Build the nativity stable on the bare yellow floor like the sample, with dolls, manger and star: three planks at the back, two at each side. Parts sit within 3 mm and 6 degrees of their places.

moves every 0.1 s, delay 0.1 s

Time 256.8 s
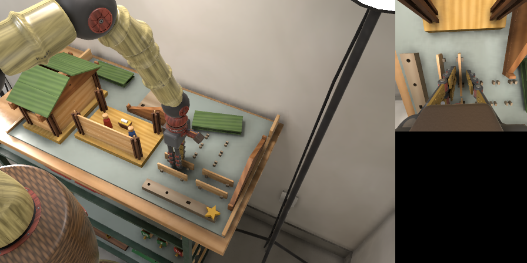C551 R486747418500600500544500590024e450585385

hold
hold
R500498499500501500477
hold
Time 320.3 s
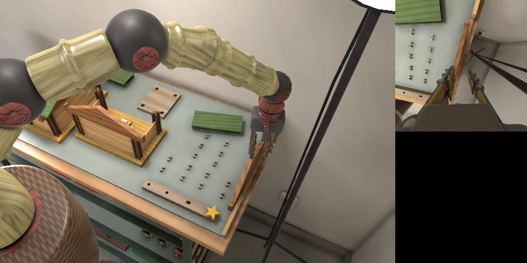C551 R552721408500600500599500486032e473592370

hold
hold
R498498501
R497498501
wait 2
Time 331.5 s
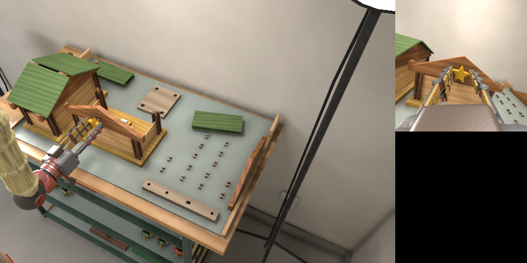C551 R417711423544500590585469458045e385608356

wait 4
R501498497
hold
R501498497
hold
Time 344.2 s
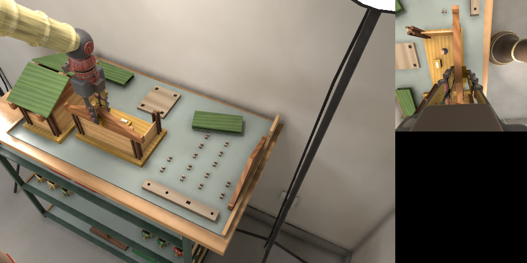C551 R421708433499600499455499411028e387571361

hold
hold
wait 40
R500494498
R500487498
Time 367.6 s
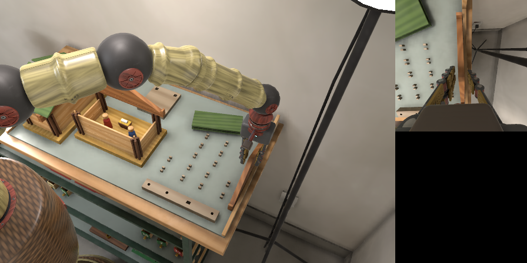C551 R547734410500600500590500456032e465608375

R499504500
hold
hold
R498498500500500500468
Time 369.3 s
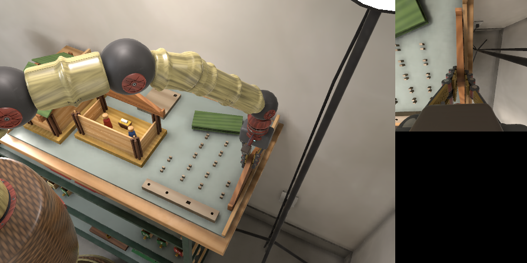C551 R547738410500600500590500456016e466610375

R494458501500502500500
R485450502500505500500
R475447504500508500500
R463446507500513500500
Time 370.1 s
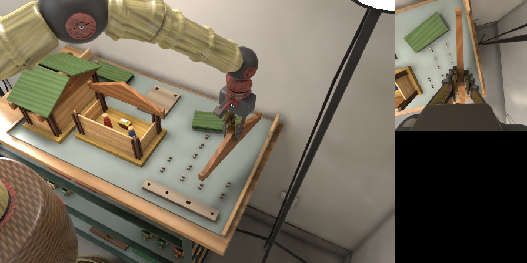C551 R530705413502600501579499438016e446576374

R442453510500520502500
R443462511500521501500
R442473511500521501500
R442485511500520502500
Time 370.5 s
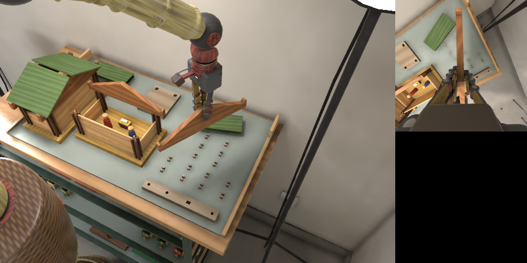C551 R504684418502600501554500416016e427558371

R443493512500520502500
R443497512500521501500
R442498511500521501500
R442497510500520501500
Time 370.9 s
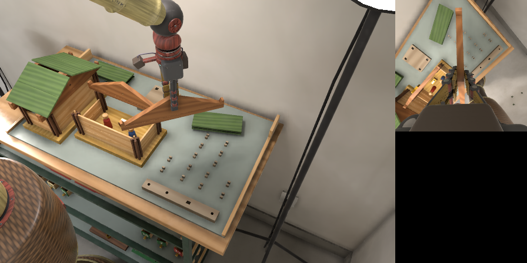C551 R481681423501600500528500404016e413550370

R443498510500520501500
R443498511500520501500
R444498511500520501500
R444498510500520501500
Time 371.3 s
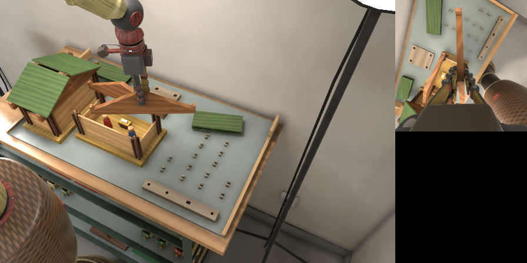C551 R457680428501600500499500400016e400546369

R445498509501520501500
R450498509501518501500
R457499508500516501500
R466504506500513501500
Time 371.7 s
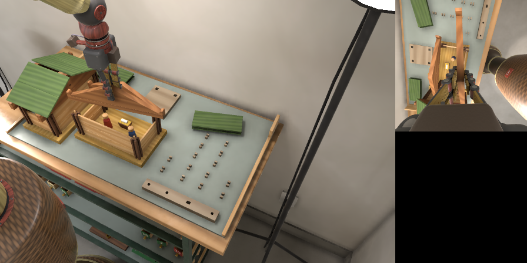C551 R435680432501600500472500404016e390543367

R473512504500510501500
R482522503501506501500
R489530501501504501500
R495531499
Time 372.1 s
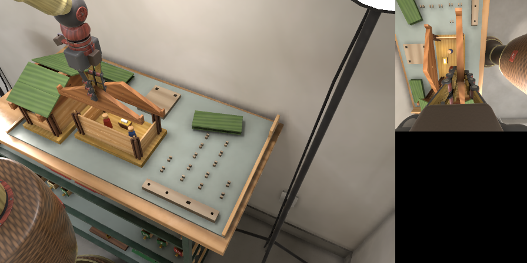C551 R423686435501600500458500409016e387543369

R498527498
R500518498
R500510498
R500503498
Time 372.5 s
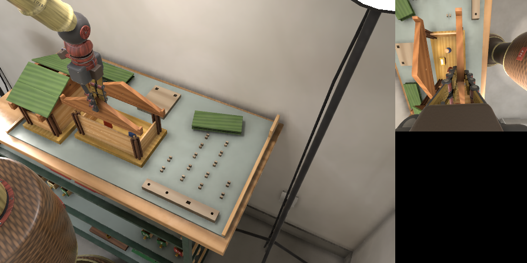C551 R422698435500600500456500410016e390548376

hold
hold
hold
hold
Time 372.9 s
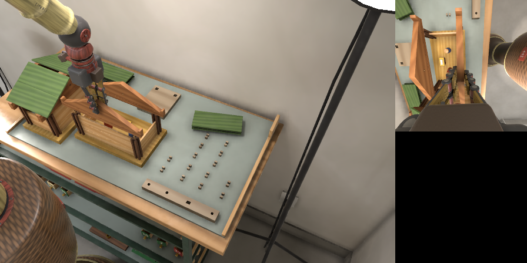C551 R422699435500600500456500410016e391549376

R501498499
R502498498
hold
hold
hold
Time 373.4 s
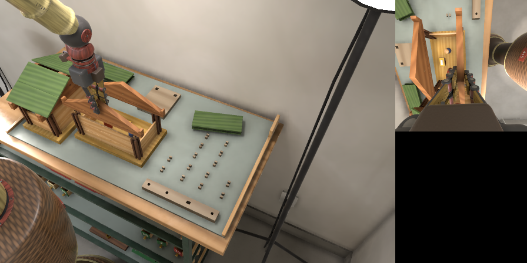C551 R423699435500600500456500410016e391549376

R500502497501500499500
R500506496502500499500
R500507496
R501504498
hold
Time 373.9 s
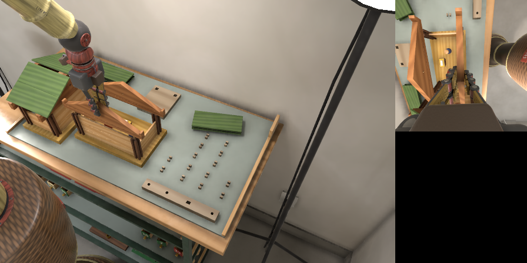C551 R423701434501600502456502410016e391549377

hold
R499498498
hold
hold
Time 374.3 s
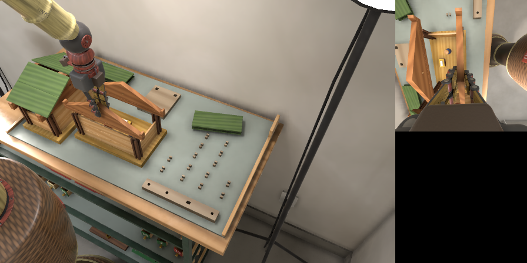C551 R423702434501600502456502410016e392550377

hold
hold
R499498499
R499499499501500500500
R499500499
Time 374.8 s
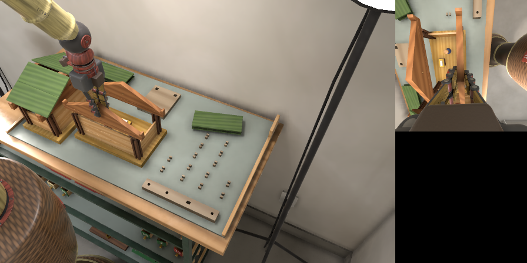C551 R422702434501600502456502410016e392550377

R500500498
R500501498
R500502498
R500503498
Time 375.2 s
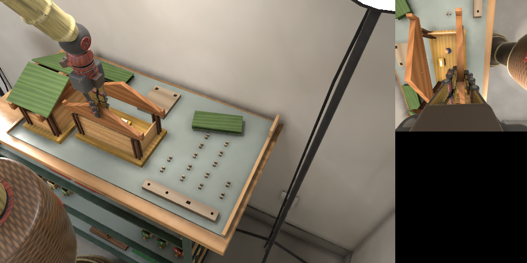C551 R422703434501600503456503410016e392550378

R500502498
R500502498
R500503499
R500503499
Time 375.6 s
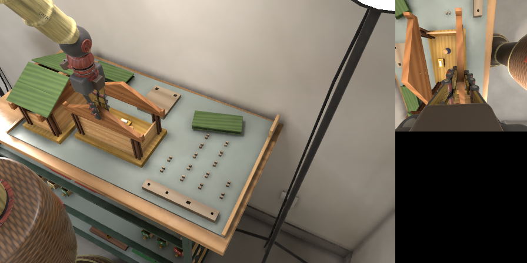C551 R422705434501600503456503410016e393551379

R500502499
hold
R500498498
hold
hold
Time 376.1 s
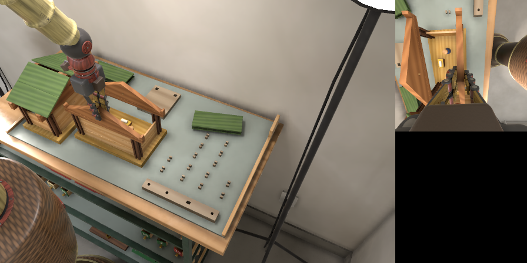C551 R422706434501600503456503410016e393552380

hold
hold
hold
R500498498500500500516
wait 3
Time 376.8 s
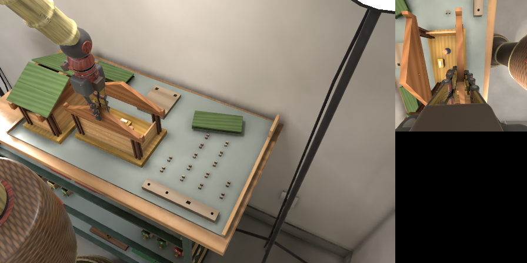C551 R422706434501600502456503410016e393552380

hold
hold
hold
hold
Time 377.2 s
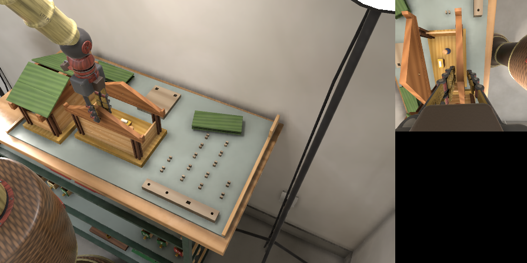C551 R422706434501600502456503410032e393552380

R500492500500500500540
R499484503500500500540
R497471513500500500540
R495463524500500500540
R493464540500500500540
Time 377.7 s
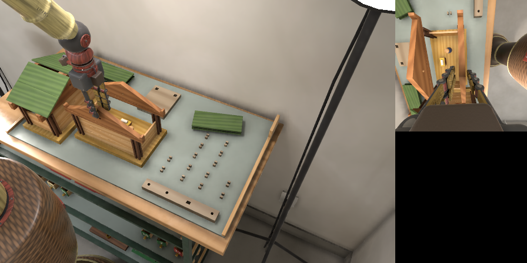C551 R422701436501600502456503410032e391549377

R492472551500500501540
R491485558500499501540
R490494561500500501540
R489498560500500500538
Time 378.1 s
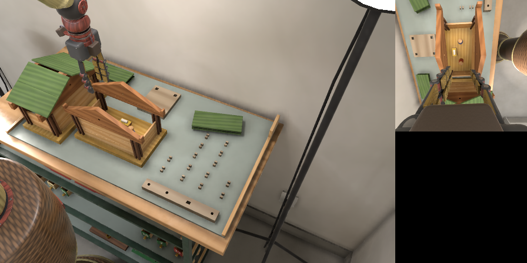C551 R418689456501600502456502410056e389549384

R489498560
R489498559501500500500
R489498560
R490499560
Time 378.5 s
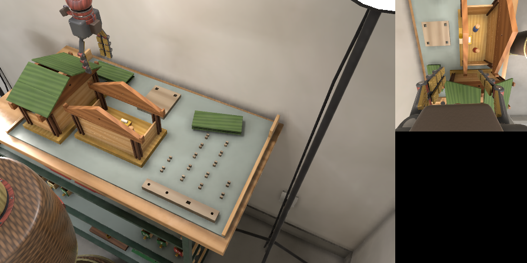C551 R414689482501600501456501410092e389558400

R490501560
R490506560501500501500
R490513558
R491526551
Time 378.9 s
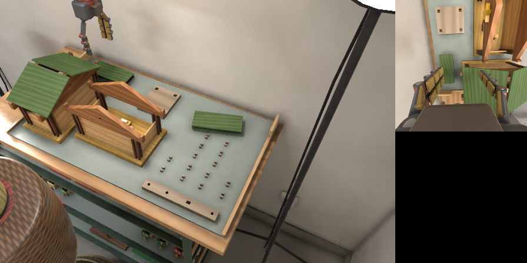C551 R410690508500600500456500410094e388571417

R492537543501500500500
R494544532
R496545524
R498545513
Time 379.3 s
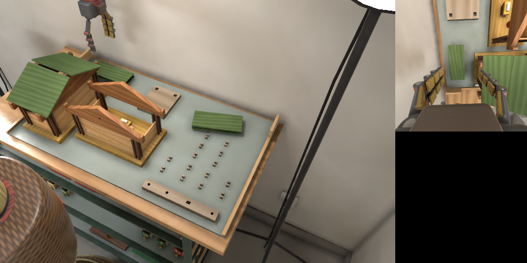C551 R406701526500600499456499410094e388592432

R499546505
R500546500
R501545498
R501541498
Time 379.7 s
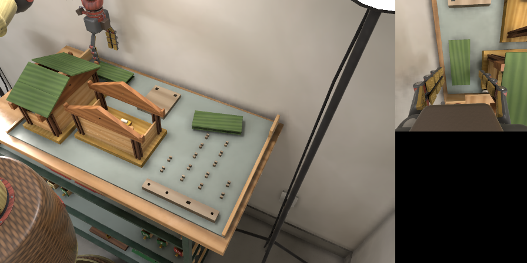C551 R405723532500600500456500410094e389606439

R501534497
R500523497
R500512498
R500504498
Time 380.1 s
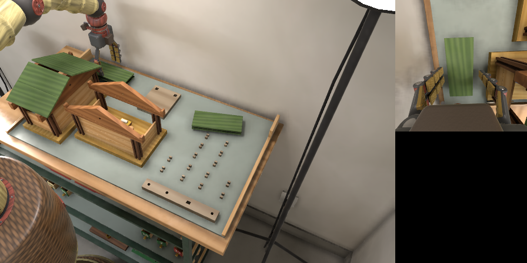C551 R405738532500600500456500410094e389616441

R500500498
hold
hold
hold
hold
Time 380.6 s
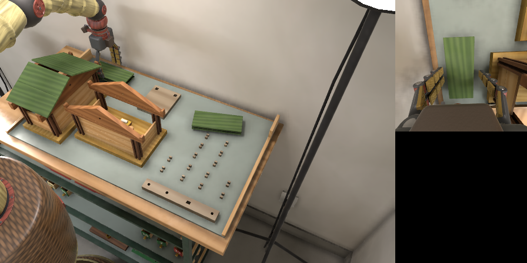C551 R405740532500600501456500410094e389617441

R500497498
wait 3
R501503498
R502508499500501500500
R501511499
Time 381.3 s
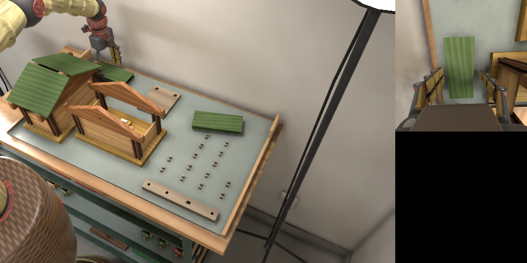C551 R405740532500600501456501410094e389618441

R501509499
R500503499
R500499498
hold
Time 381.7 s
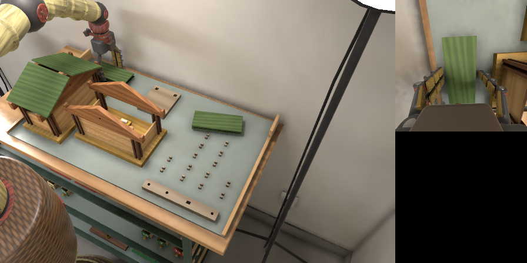C551 R406745532500600500455500410094e390621442

hold
R500498499500500500460
R500498499500500500460
R500498498500500500460
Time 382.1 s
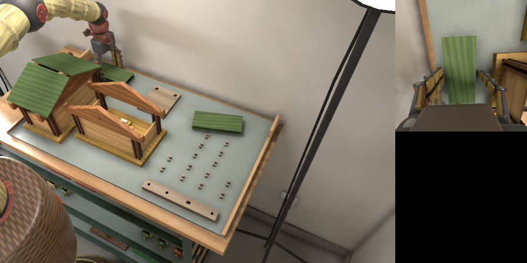C551 R406745532500600500455500410094e390621442

hold
R500498498500500500460
R500497498501500500460
R500498498501500500490
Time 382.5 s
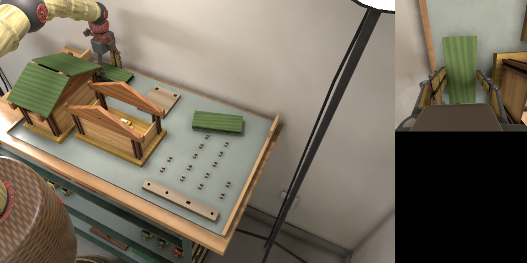C551 R406745532500600500455500410079e390622442

R500498498500500500490
R500497498500500500490
R500490499
R500480498
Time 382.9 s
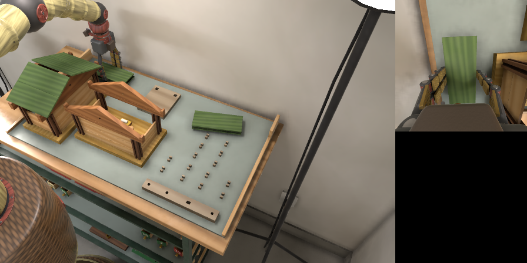C551 R406745532500600500456500410079e390621442

R500463499
R500450498
R500442499
R500440497499499500500
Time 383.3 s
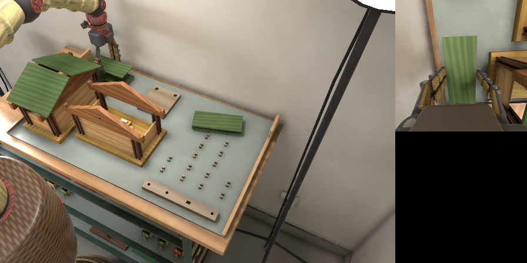C551 R406733532500600501455501410079e389612440

R500439494498497500500
R500439488498493501500
R501445477496487502500
R502453466494481502500
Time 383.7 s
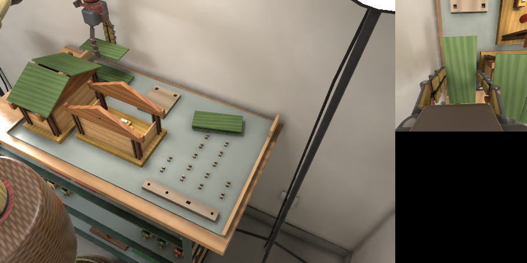C551 R406709530500600500460500408079e388596435

R502466456492475502500
R501477451491471501500
R501486449490469500500
R502488449490469499500
